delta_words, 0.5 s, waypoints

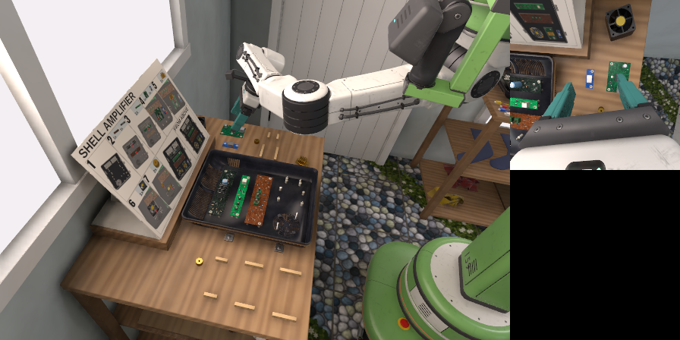R -20 674 876, -42 91 -3, -6 1 100, 78. Base. Camera 778, 5 72 69, 100 -7 0

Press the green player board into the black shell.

R left 4 down 14 away 59 cw 15 B500500500
